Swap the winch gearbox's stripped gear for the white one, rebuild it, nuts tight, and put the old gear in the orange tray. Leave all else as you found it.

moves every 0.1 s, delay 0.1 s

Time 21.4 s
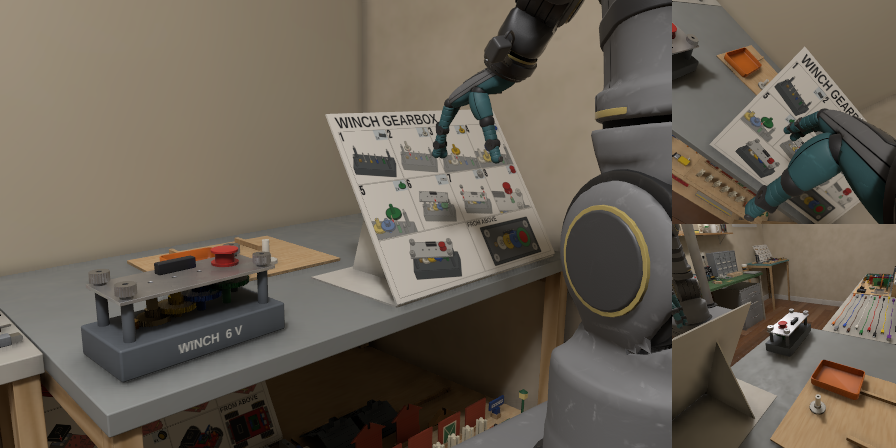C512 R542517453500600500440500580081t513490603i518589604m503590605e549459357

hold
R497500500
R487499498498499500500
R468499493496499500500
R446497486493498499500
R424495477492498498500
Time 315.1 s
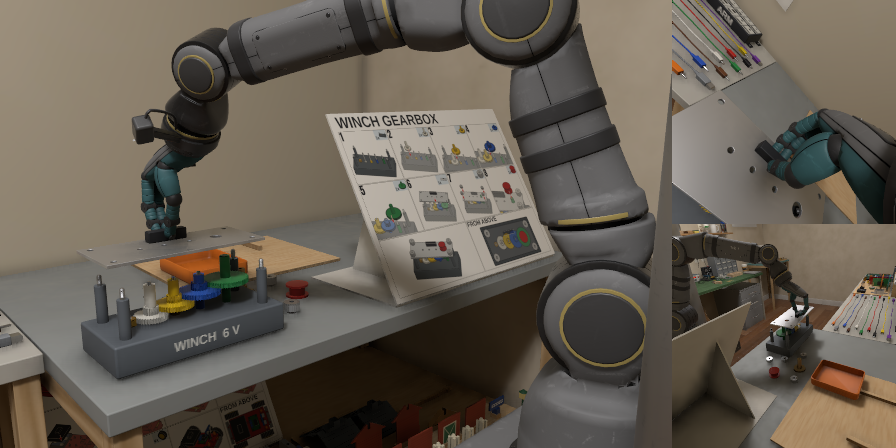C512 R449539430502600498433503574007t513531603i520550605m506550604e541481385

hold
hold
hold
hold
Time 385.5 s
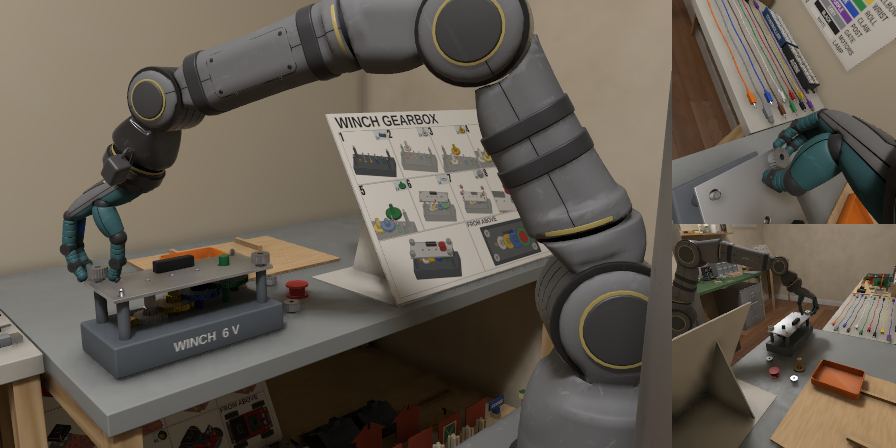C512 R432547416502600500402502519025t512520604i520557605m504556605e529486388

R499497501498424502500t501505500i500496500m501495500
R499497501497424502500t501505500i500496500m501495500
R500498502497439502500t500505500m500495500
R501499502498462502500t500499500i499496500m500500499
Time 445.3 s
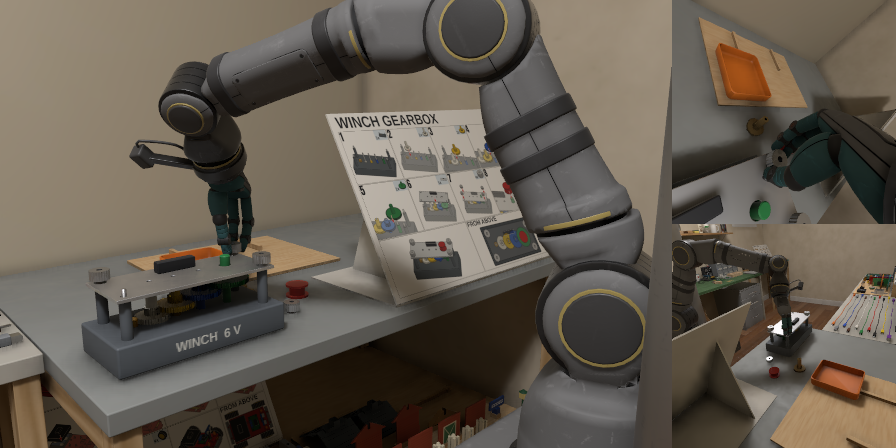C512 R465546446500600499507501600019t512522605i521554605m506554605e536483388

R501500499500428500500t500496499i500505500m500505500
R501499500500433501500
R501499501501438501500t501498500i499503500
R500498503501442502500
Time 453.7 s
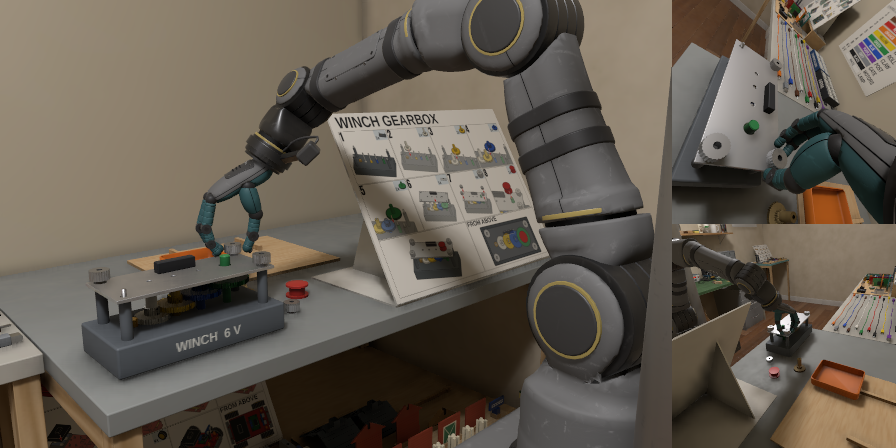C512 R464546445501600501408501461023t512523604i520561605m506556605e540486402

R501500501498463501500t500499500m500495500
R501500500499483500500m500495500
Rt501504499i500498499m500499499
Rt501509498i500495499m500497498
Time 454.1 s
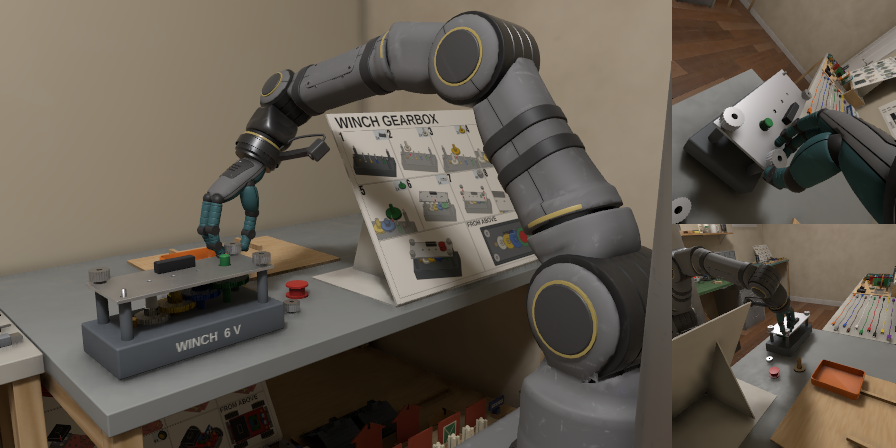C512 R464547445500600500425500433022t512523604i520561605m506553606e536491409

Rt501513496i499494499m500495497
R501500500500504500500t501514496i499494499m499493497
R500499500500514500500
R500499500500529500500t501513496i500496499m500491497
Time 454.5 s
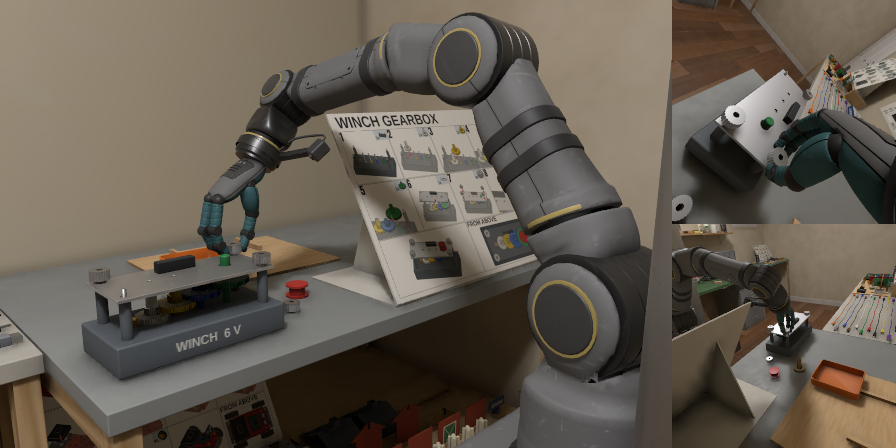C512 R465547446500600500423500436016t513526604i519556604m505554605e537490409

R500499500500547500500m500491497
R500499499500561500500t501513496
R500499500500569500500
R501500500500571500500
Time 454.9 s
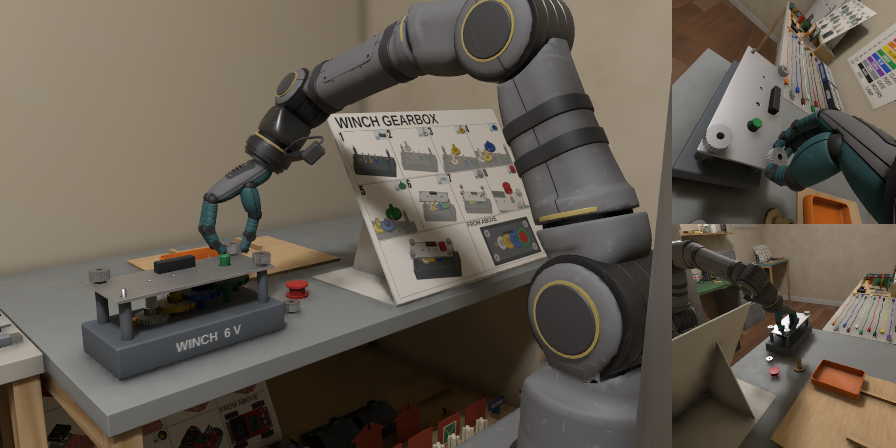C512 R465547446501600500402501479015t512526604i520555604m505553605e541485401

R501500500500567501500
R500499500501562501500
R499499500501557501500
R499499500501556501500
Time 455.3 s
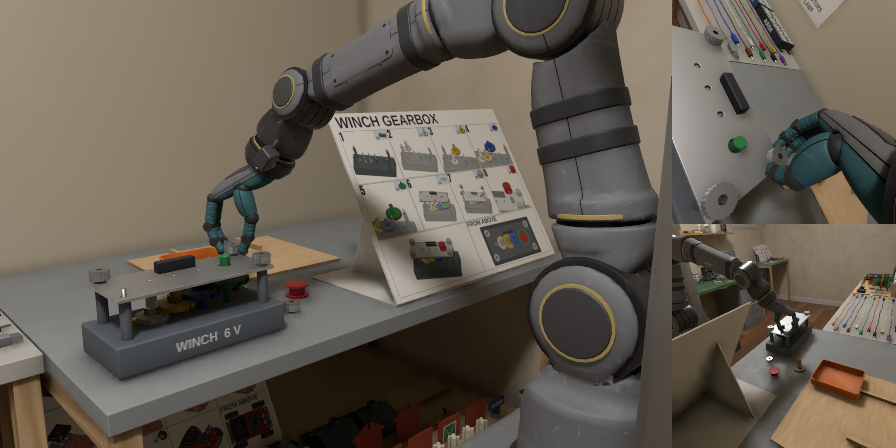C512 R465547445502600499413502550015t513527604i520556604m505553605e547480388

R499499500501556501500
R499499501502560501500
R499499501502566501500
R499499502502572500500
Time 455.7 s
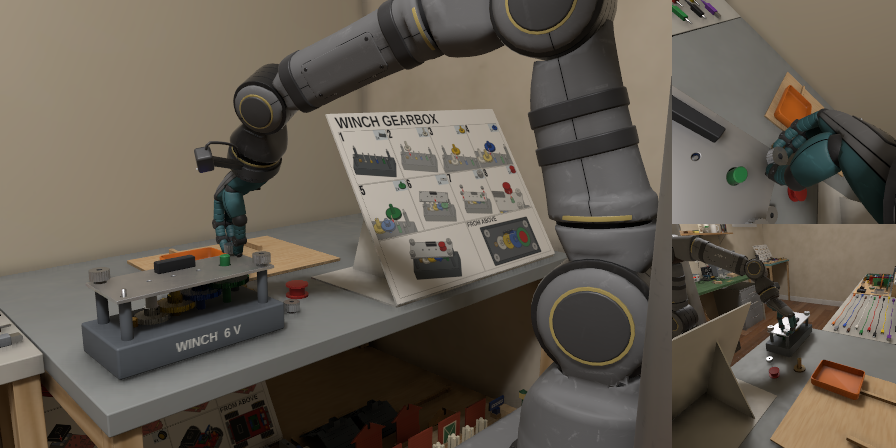C512 R465547445501600498467502594015t512527604i520556604m505553605e543481386

R499499502502576500500
R499499502502570499500
R500499502502558499500m500493497
R500499502502526499500t501507499i500499500m500497499
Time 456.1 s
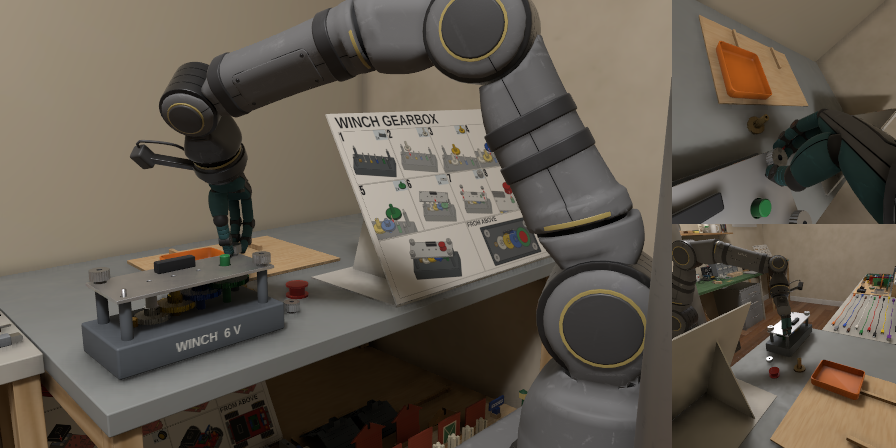C512 R465547445500600499541501591015t511526604i520555604m505552605e528487390

R500499502501486500500t501500500i500501500m500501500
R501499502500453500500t501500500i500502500
R501499501500434500500t501499500i500502500m500502500
R501499500500428500500t500499499i500503500
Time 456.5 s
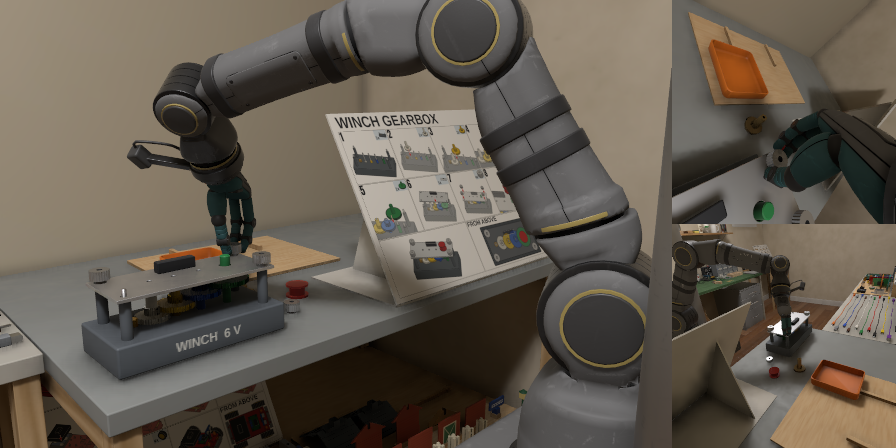C512 R464547446500600499523501597019t512523605i520556604m505554605e530486390

R501499500501427500500m500502500
R501499500501430501500t500499499i500499500
R501499501501436501500t500499500
R501499502501441501500i500497500m500501500
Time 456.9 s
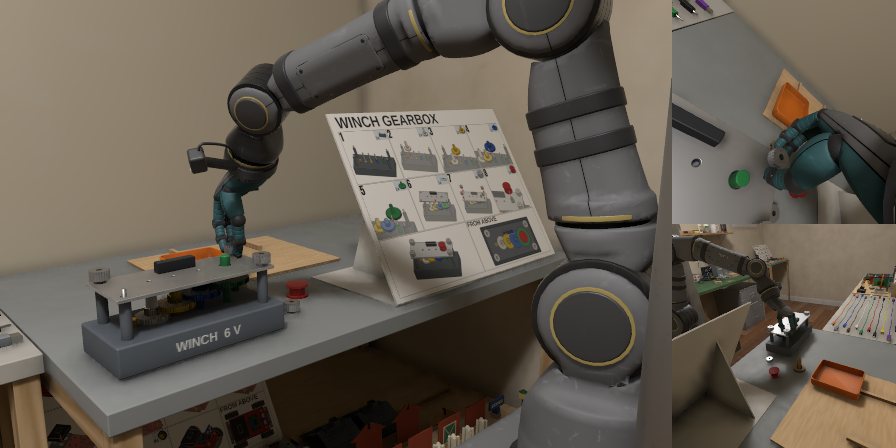C512 R465547445501600498447502585022t512522604i520557604m505556605e544480386

R500499503501444501500
R500499503501443501500
R499498502500440502500
R499498501500434502500i500498500
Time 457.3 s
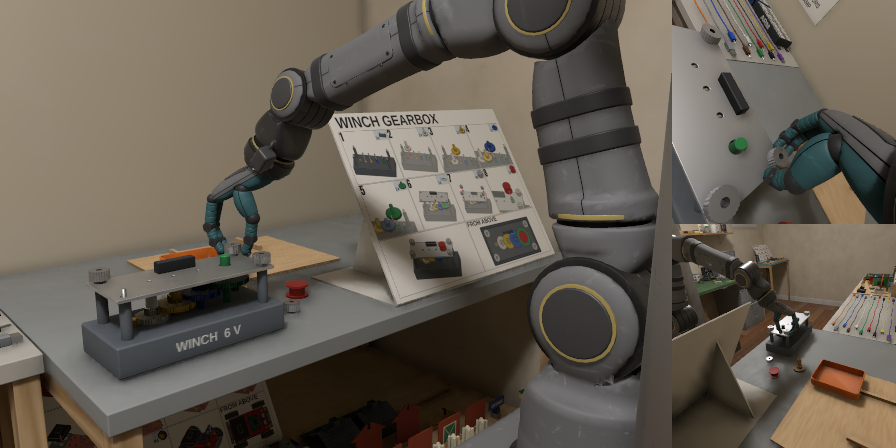C512 R465547445502600500405502530022t512522604i520556604m505557605e546481389

R499498501499428502500t501502501i500503501m500497500
R499499501499425502500t501503501m500496500
R500499501499431502500t500504500m500496500
R501500501499461501500m500496500
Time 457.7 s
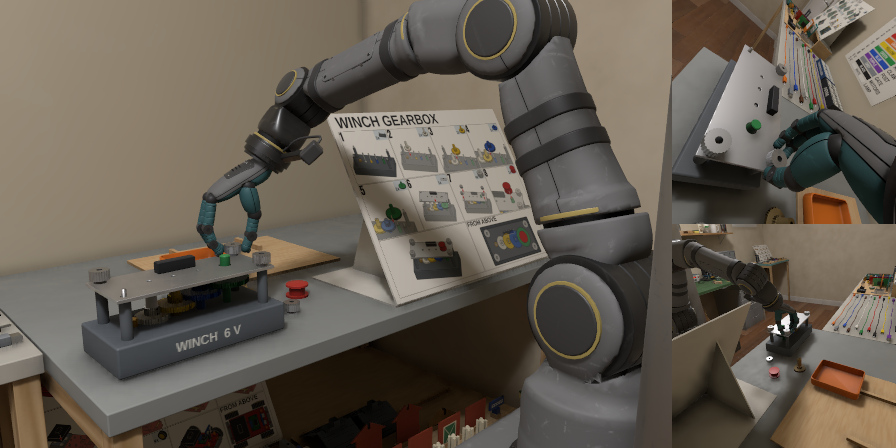C512 R464547445501600501407501463021t513523605i520559605m505554605e541485400

R501500500499497500500t500500499m500495500
R501500500499534500500t500504499i500498500m500499499
R501500500500557500500t501511497i500495499m500497498
R502500500500568500500t502517495i499492498m500494497
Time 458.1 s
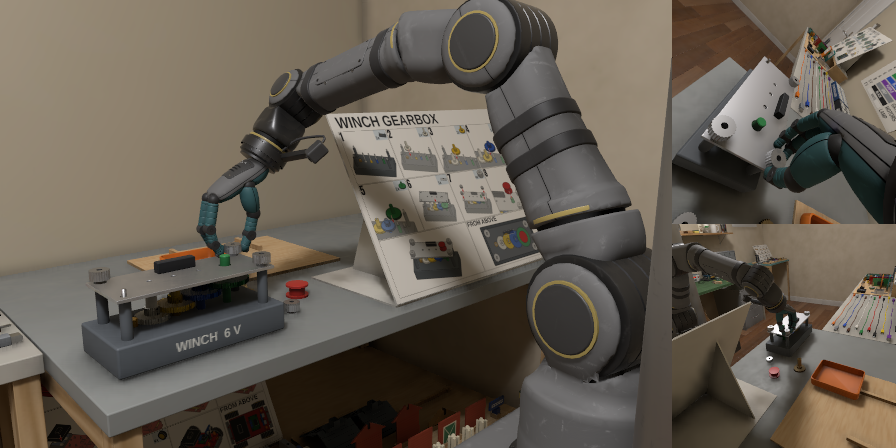C512 R464547446500600500405500468018t512524604i520557605m505552605e541485401

R502500499500571500500t503516495
R501499498500567500500m500493497
R500499499500562501500t504514496
R499499498500558501500i499494499
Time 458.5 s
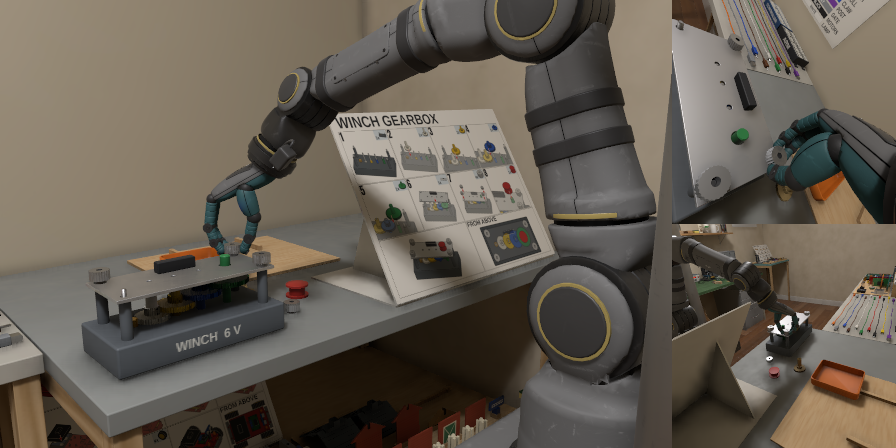C512 R465547446502600499409502541014t511527603i520556605m505552605e547480388

R498499498501556501500t504513496
R498499499501556501500
R498499500502560501500
R498499501502566501500
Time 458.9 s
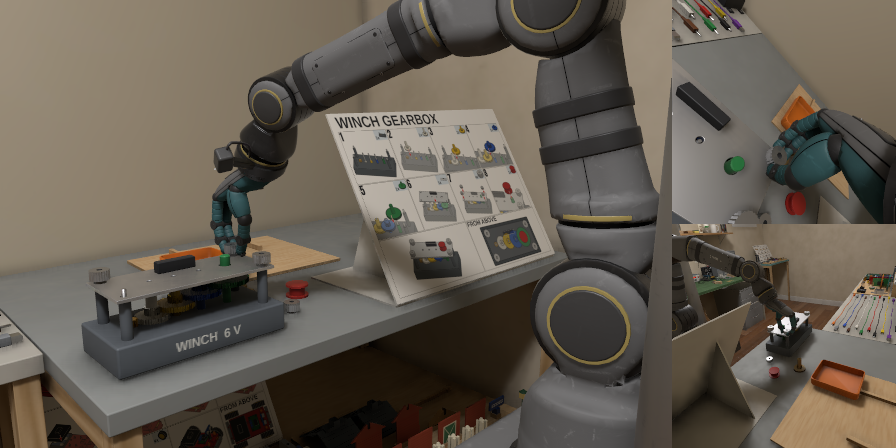C512 R465547445501600498449502586014t512527604i519556605m505552605e545480385

R497498501502572500500
R498498502502575500500
R498498502502570499500
R498499501502560499500
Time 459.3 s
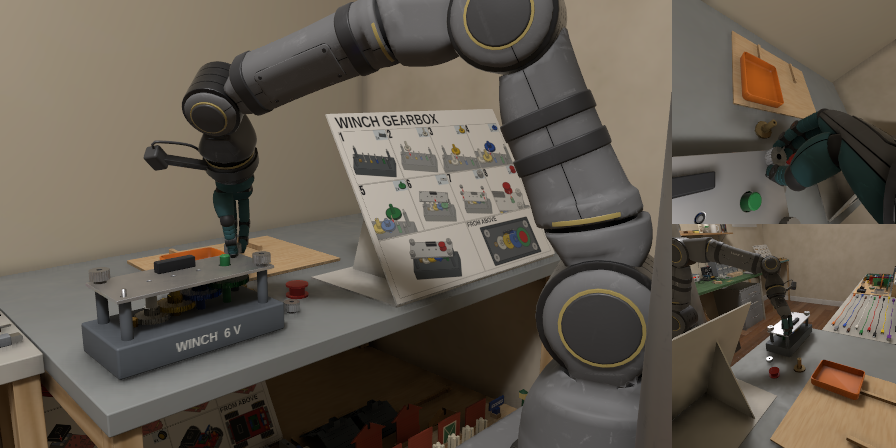C512 R465547445500600498515502599014t511526604i519555605m505551604e536483388

R499499501502530499500t503508498i500498499m500497499
R499499502502490500500t500501500i500501500m500501500
R500498502501456500500t500499500
R500499502501435500500t500498500i500502500m500501500
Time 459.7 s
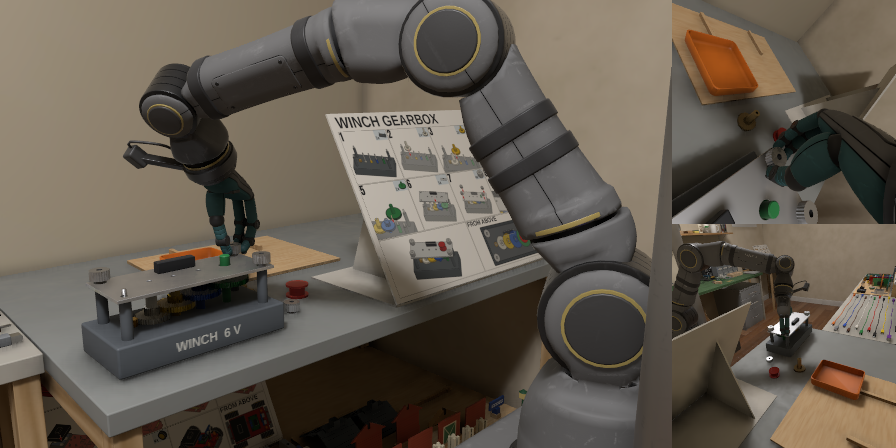C512 R465547445500600499533501594018t511524604i519556605m505553605e530486390

R500499501500428500500t501499500i500503500m500502500
R501499500500428500500t500498500i500503500m500503500
R501499500500431501500i500501500
R501499500501436501500i500499500
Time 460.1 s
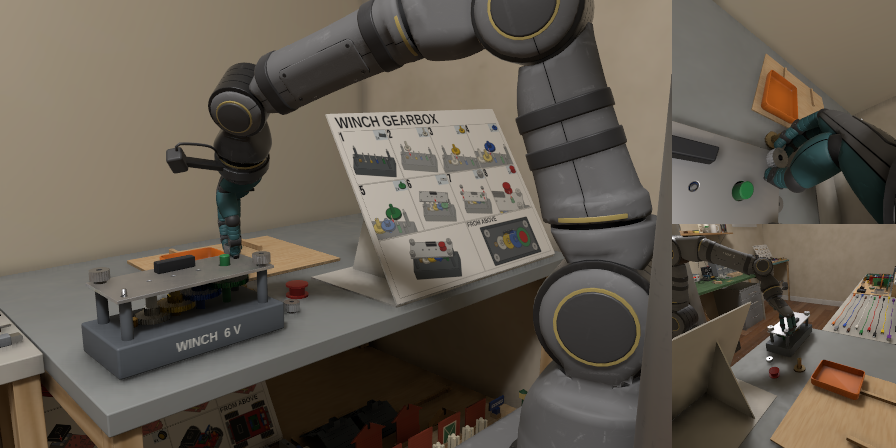C512 R465547445501600498465502594022t511522604i519559605m505555605e541481386

R501499502501441502500m500501500
R500499502501443502500
R500499503501443501500
R499498502501440502500m500500499
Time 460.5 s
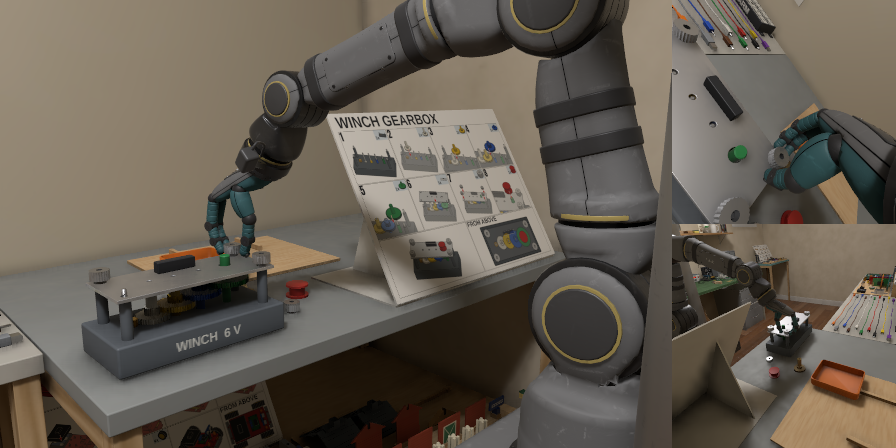C512 R465547445502600499412502547023t511522604i519558605m505557605e547480387

R499498501500434502500m500499499
R499499501499429502500t501503500i501499500m500498500
R499499501499425501500t501505500i501497500m500497501
R500499501499428501500i500497500e476532557
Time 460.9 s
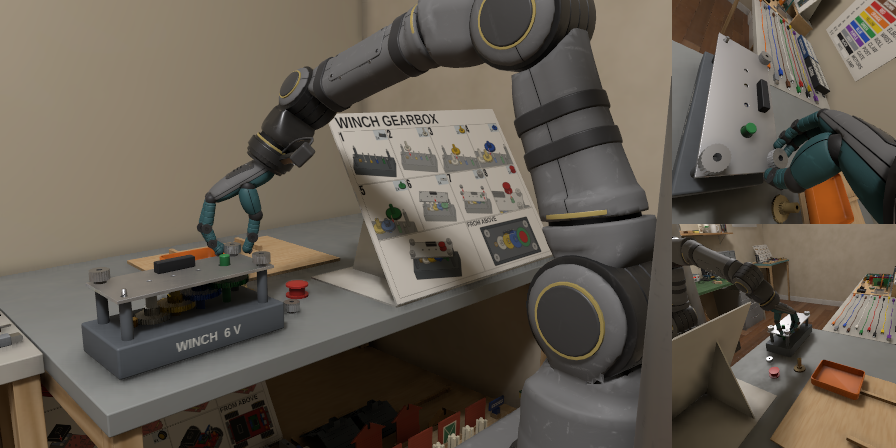C512 R465547446501600501403501475020t512524604i520557605m505555605e542484399

R501500501499446501500t501500500i500496500m500496500
Ri500496500m500495500
Ri500498501m501500500
Rt500507498i499499499m500498499
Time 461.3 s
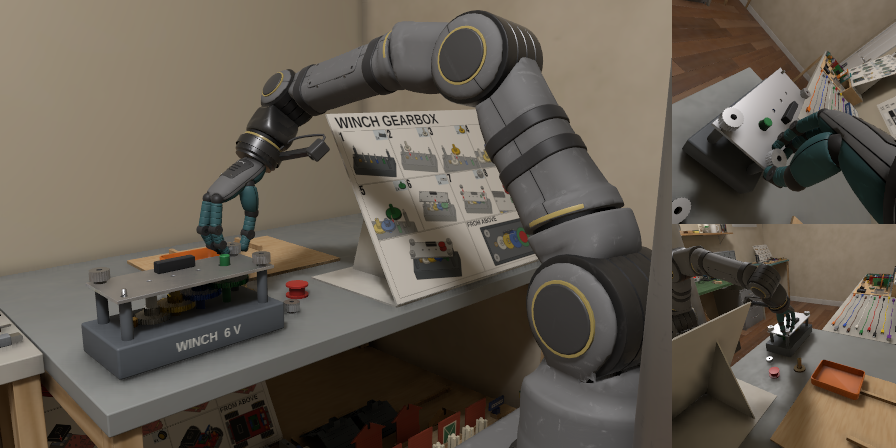C512 R464547446500600500425500434018t513523605i520554606m505553606e537491410

Rt501514496i499496498m500496497
R501500500t501517495i499493498m500492497
Rt501513496i499494498m500493497
Rt501509498i499495499m500494498
R501499500500502500500t501510497i499495498
R501499500500512500500t501511497
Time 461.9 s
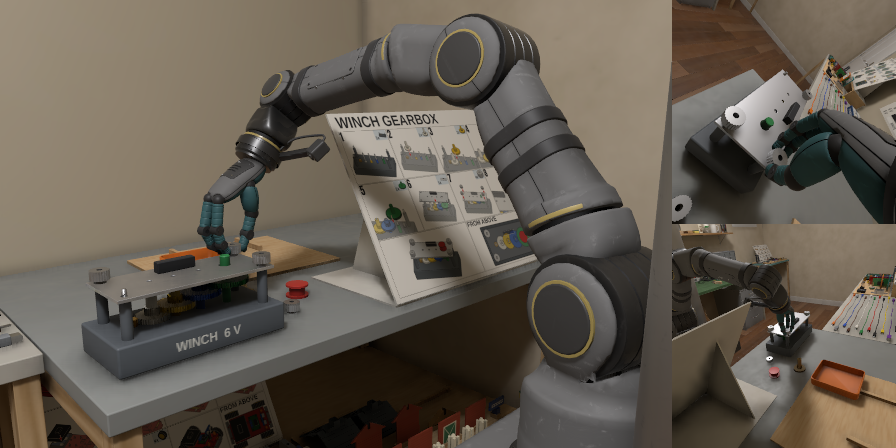C512 R465547446500600500425500434016t513526604i520554605m505553605e537491410

R501499499500526500500t501513496i499494498m500493497
R500499499500545500500t502515495i499493498m500492497
R500499499500560500500
R501499500500570500500
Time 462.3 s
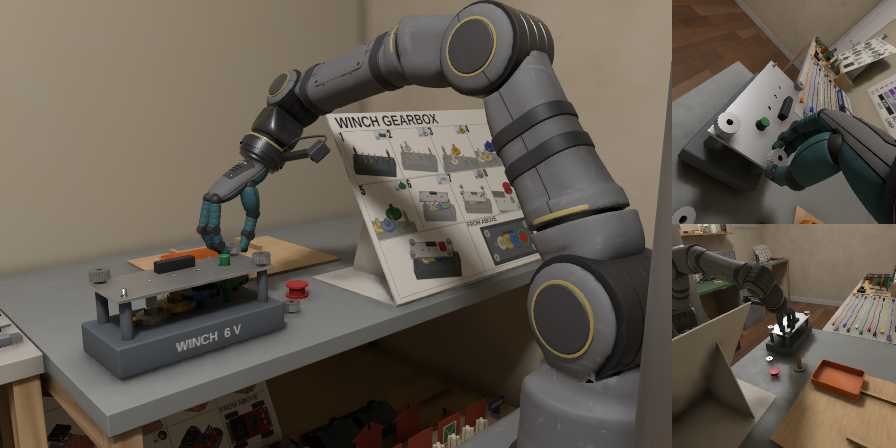C512 R465547446500600500412500452015t512526604i520553605m506553605e540488405

R501499500500572500500
R501499500500568501500
R501499500501562501500
R501499500501555501500
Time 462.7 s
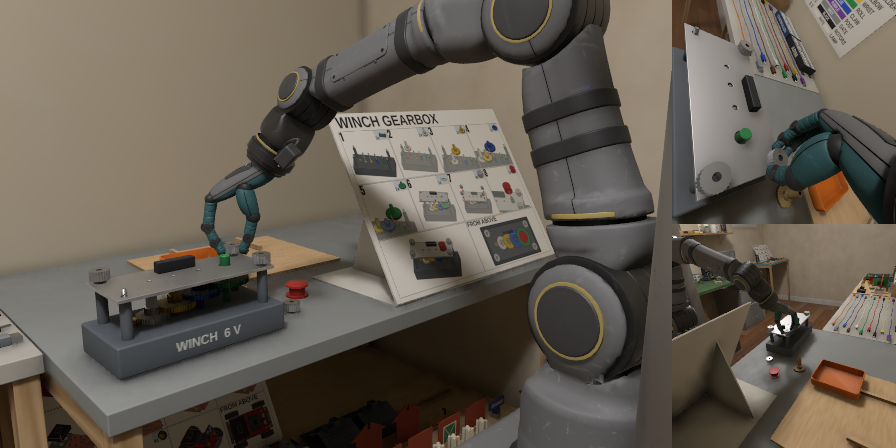C512 R465547445502600499406502534015t511526604i520554605m506554605e547480388

R500499501501548501500t505513496m499490496
R500499501501533501500t504508498i499496499m499494498
R500499501501504501500t502501500i500499500m500499500
R500499500501477501500t502499500i500501500m500502500
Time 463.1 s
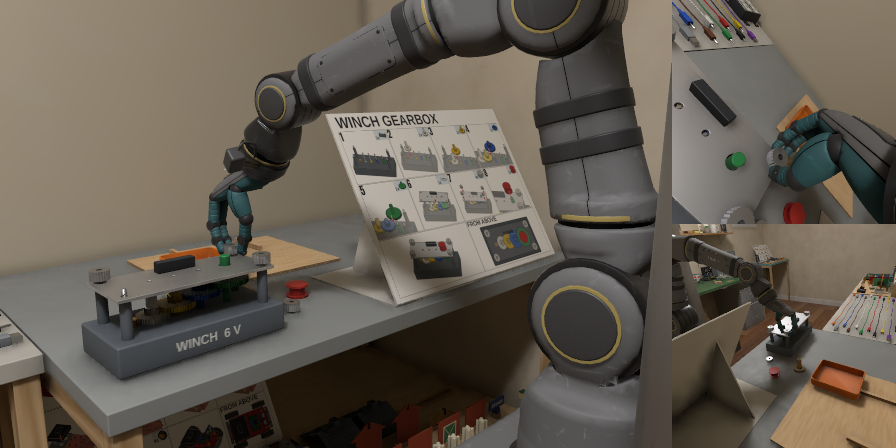C512 R465547445500600499432501573015t508527603i521554605m505554605e547480385

R500499501501467501500t502498500i500501500m501503500
R499499501501469501500t502498500i500501500m500503500
R499499501500476501500t501497500i500502500m500503500
R500499501500479500500t500497500i500503500
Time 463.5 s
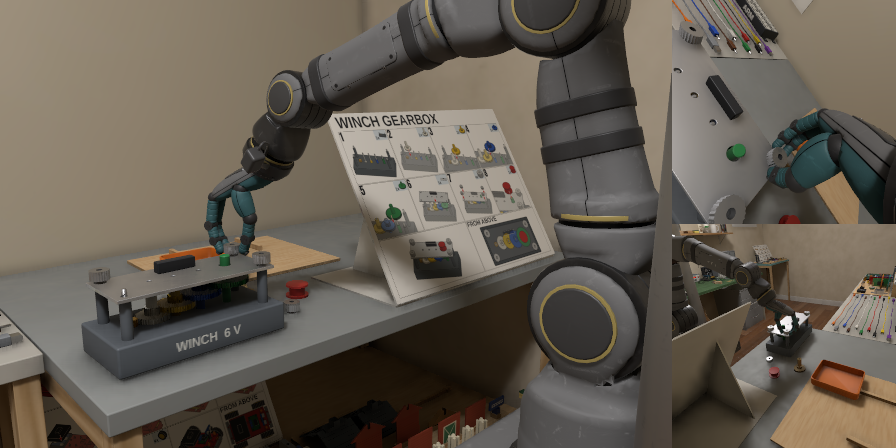C512 R465547445500600500413500549020t510524604i521556605m506557606e547480387

R500499501500481500500t500498500i500501500
R500499501500481500500t501498501m500501500
R500500501500479500500t502498501i499500500
R500500501500467500500i499501500
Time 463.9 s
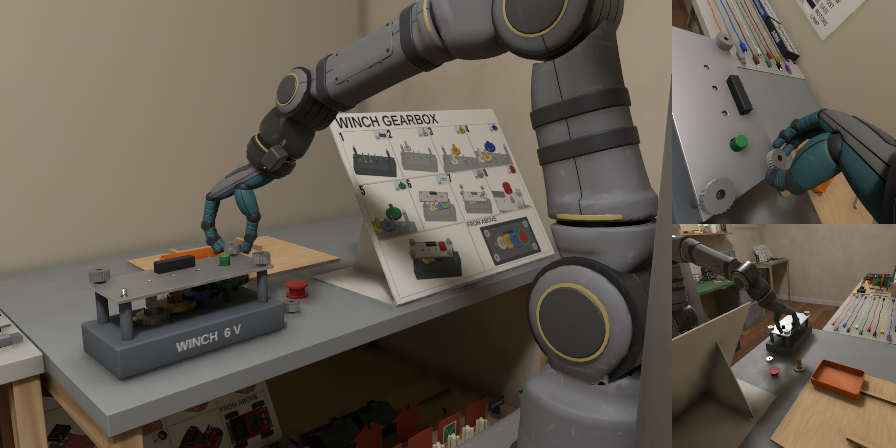C512 R465547445500600500405500532024t510522604i521558605m506559606e547481389

R501500501500454500500t502499500
R500500501500443500500t501499500
R500500501500437501500t501503500i500497500m500497500
R500500501499435501500t500505500i500495500m500494500
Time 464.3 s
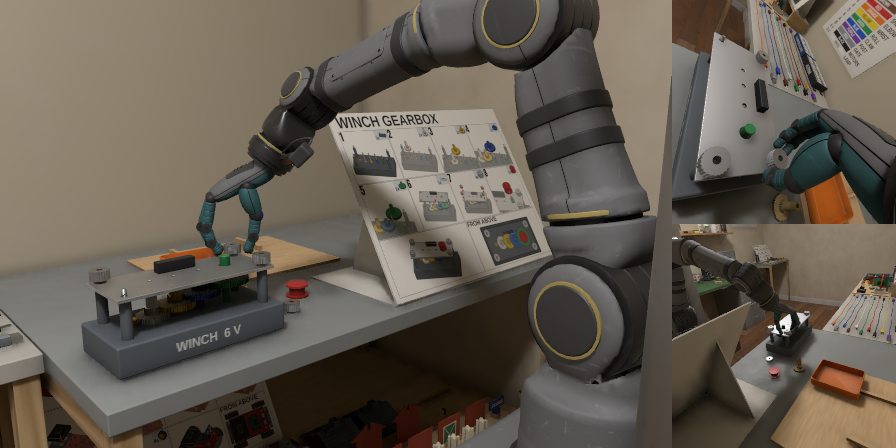C512 R465547445501600500402501481027t512520604i520559605m506559606e542485400

R501500501499440501500i500495500
R501500501499465500500t500502500i500495500m500494500
R501500500500495500500t500499500i500495500m500494500
R501500500500527500500t500503499i500499499m500498499
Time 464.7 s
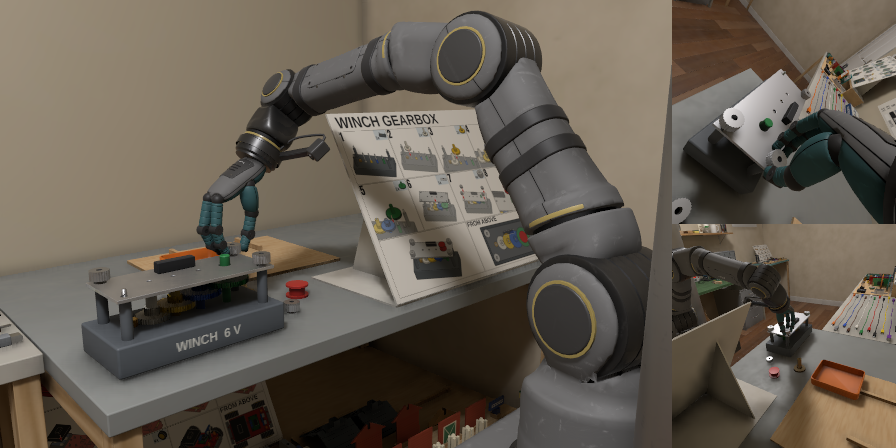C512 R464546446500600500428500431018t513523605i520554606m506554606e536492410

R501500500500548500500t501511497i499497498m499497497
R502500501500559500500t502517495i499495498m499494497
R501499501500564500500t503517495i499493498m499492497
R501499501500565500500
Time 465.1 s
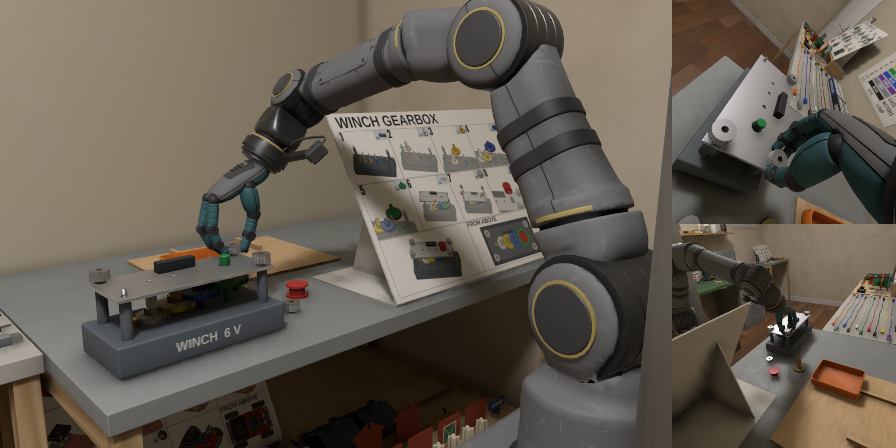C512 R465547445500600500404500472015t510525604i520552605m505553605e543484399

R501499501500565500500
R501499500501562501500t508514496
R501499500501559501500m500492496
R500499500501552501500t509513496i497491497
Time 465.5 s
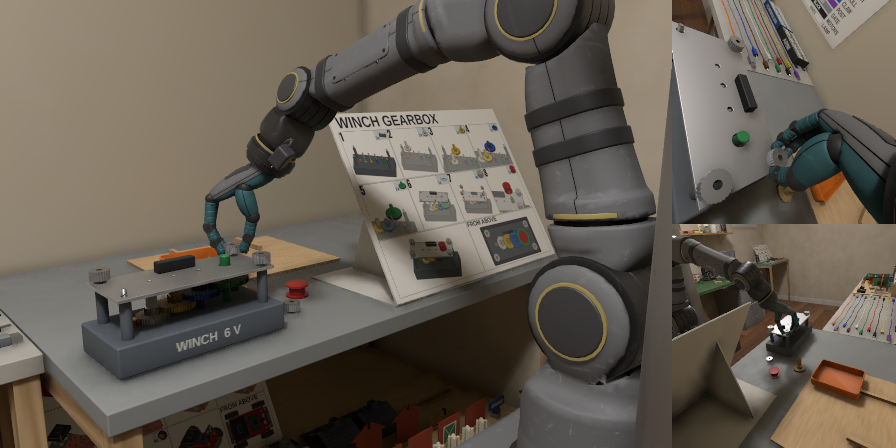C512 R465547446501600499409502541014t508527603i521553605m505553605e547480387

R500499500501544501500
R500499501501532501500
R500498501501519501500
Rt510513496
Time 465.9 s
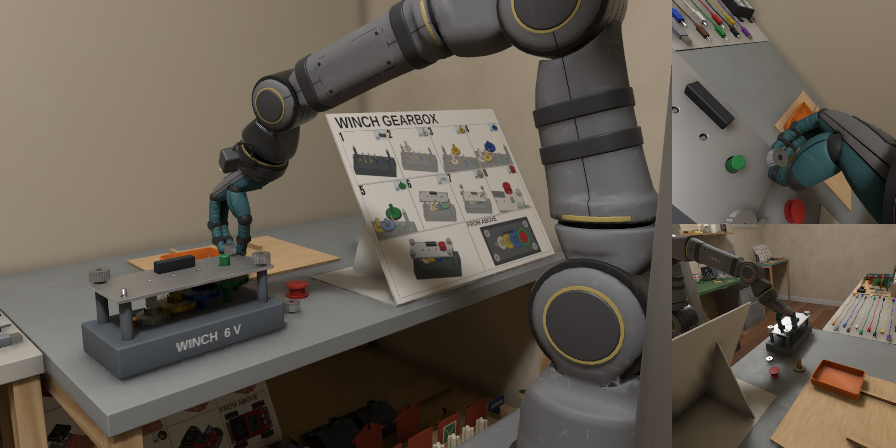C512 R465547445500600499436501577014t509527604i520554605m505553605e547480385

hold
R500500500500500500500
hold
hold
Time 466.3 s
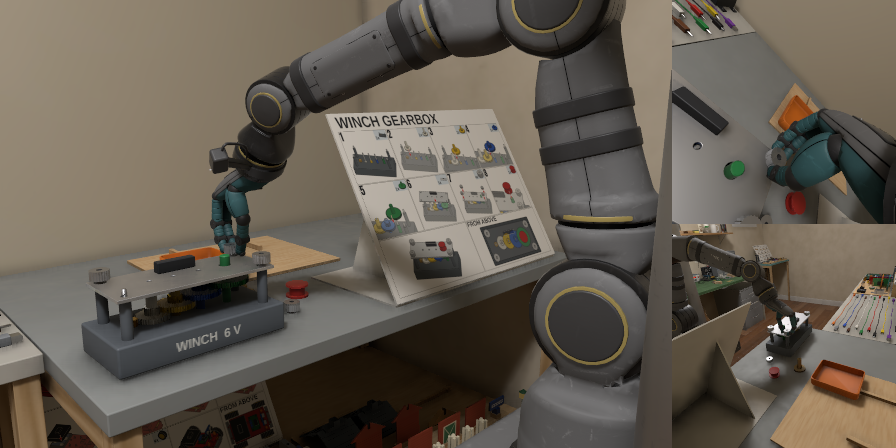C512 R465547446500600499439500579014t511526604i520554605m505552604e547480385

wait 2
R500499500t507512497i499492498m500495499
R499499500t503504499i499497499m500498499
Rt500499500i500501500m500501500
R499499500t500499500
Rt500499500i500502500m500502500
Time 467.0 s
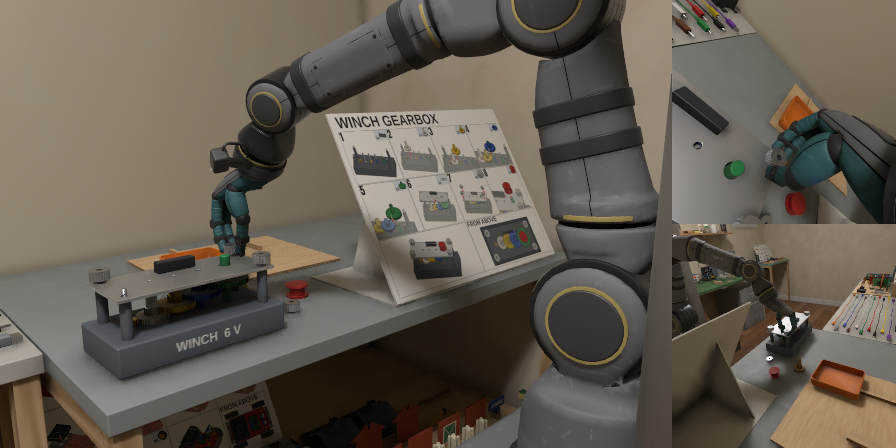C512 R465547446500600499439500579016t511525604i520554605m505553605e547480385

Rt501498500i500502500m500502500
Rt501495500i500505500m500505500
Rt501493500i500505500m500507500
Rt501495500i500504500
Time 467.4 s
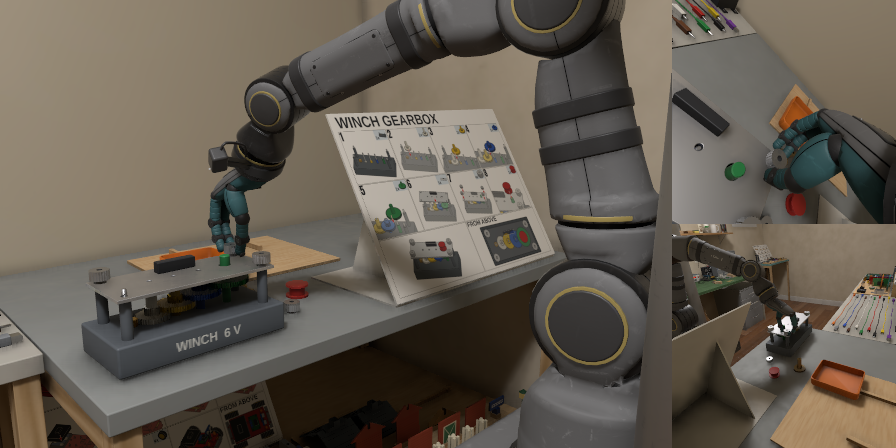C512 R464546445500600499439500579027t511520604i520559605m505559605e547480385

hold
R500497501t501499500
R500492500
R503485501500498500500
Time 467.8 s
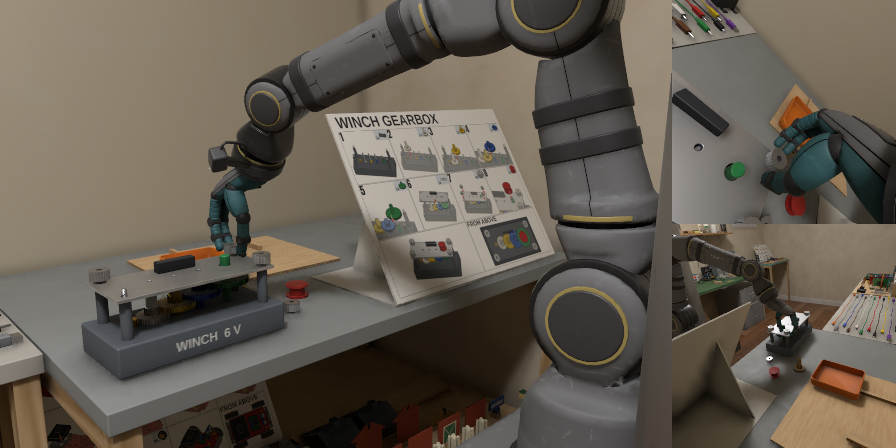C512 R464546445500600499439500579032t512517604i520561605m505562605e547480385

R508480502500495500500
R517484505500490500500
R528495508500484500500
R537514510500477500500
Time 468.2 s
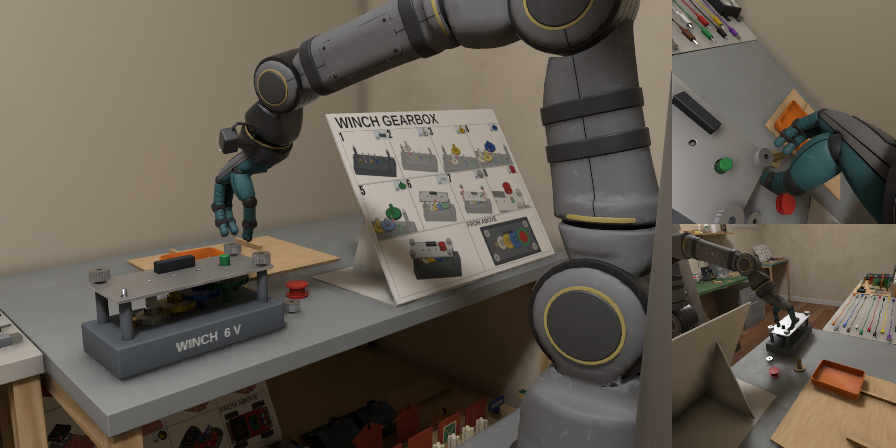C512 R467541446500600499434500575032t512517604i520561605m505562605e549480384

R542532511500470500500
R538544510500468500500
R530549509501469500500
R519544506501476501500
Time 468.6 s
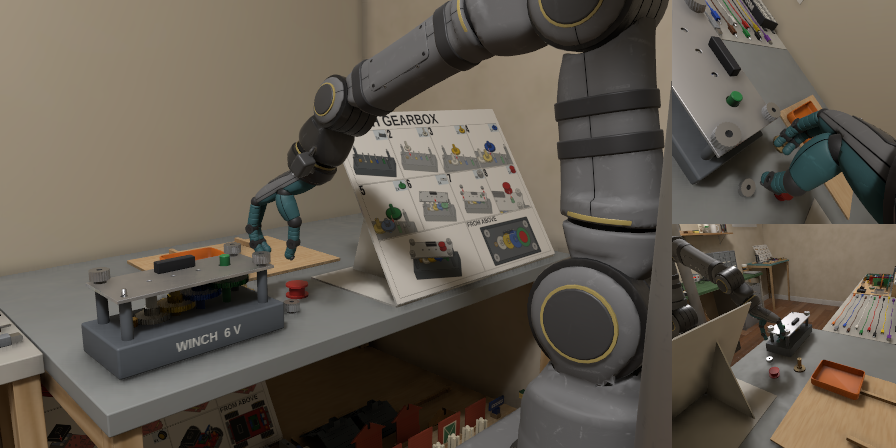C512 R481553449500600499412501548032t512517604i520561605m505562605e552479384

R511534504501484500500
R505522502
R502512501500496500500
hold
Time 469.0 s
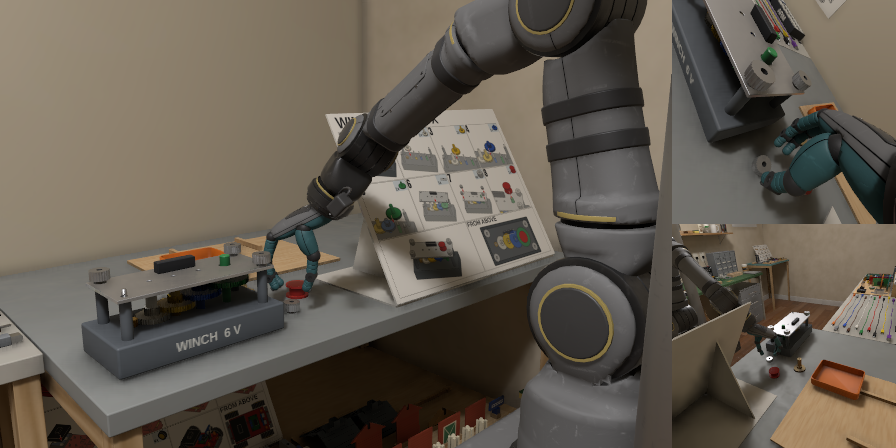C512 R483562450500600500406500535032t512517604i520561605m505562605e550480387

hold
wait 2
R499503500
R499506500
R499511500
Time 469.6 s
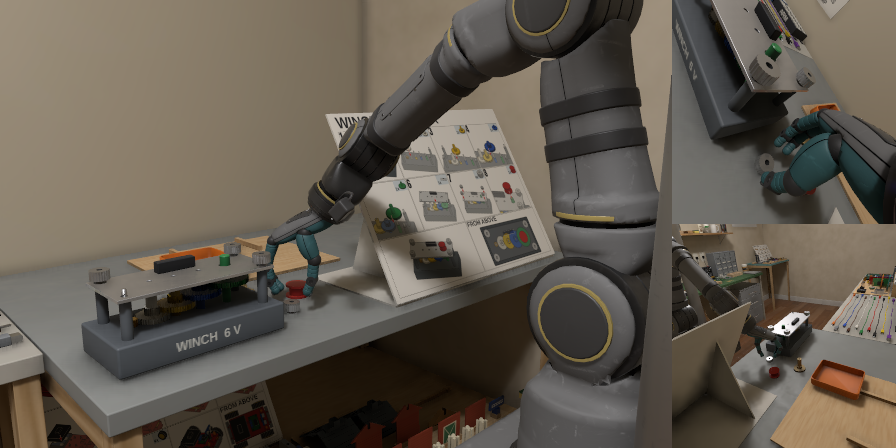C512 R483562450500600500406500535032t512517604i520561605m505562605e550480388

R500513500t500503500i500497500m501498500
R500513500t500502500i500499500m501500500
R500511500t501506499i499497499m500498499
Rt500502500i500498500m500497500
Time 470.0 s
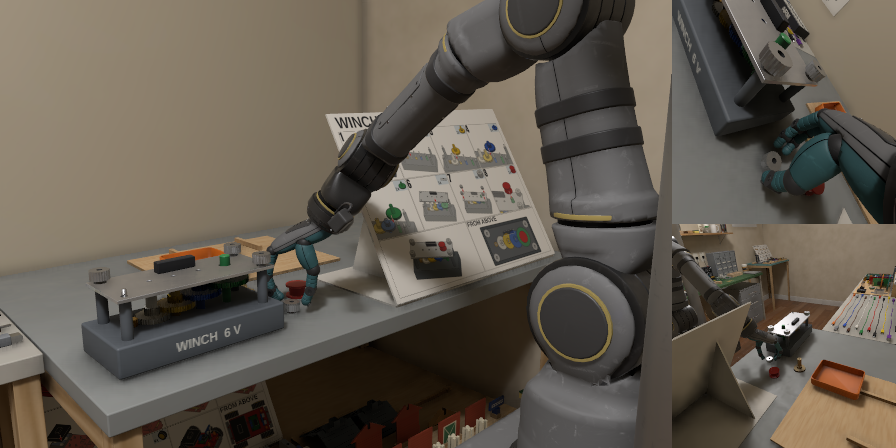C512 R483567450500600500406500535029t513519604i520560605m506561605e548480389

Rt500503500i500497500m500498500
Rt500500501i500499501m500500501
Rt500501500i500499500m500500501
Rt500506499i500497499m500497499
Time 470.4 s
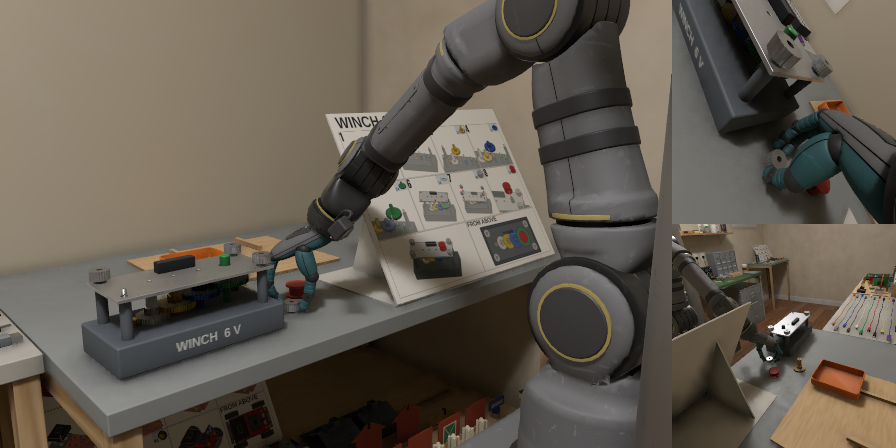C512 R483568450500600500406500535024t513522604i520557606m506559605e548481390

Rt500504500i500494500m500495500
Rt500503500m500495500
Rt500497500i500501500m500496500
Rt500501500i500498499m500499500
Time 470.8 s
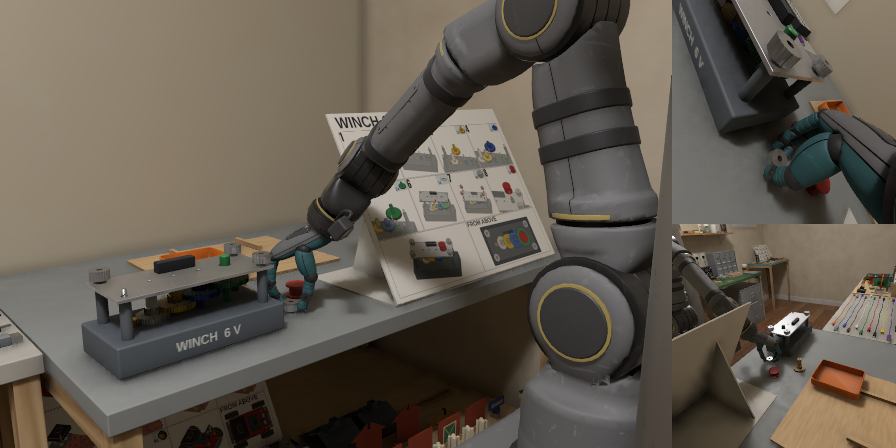C512 R483568450500600500406500535018t513523604i520554606m506554605e548480390

Rt501507498i499496498m500499499
Rt501512498i499493499m500497499
Rt501509498i499495499m500498499
Rt500509498i499494499m500497499
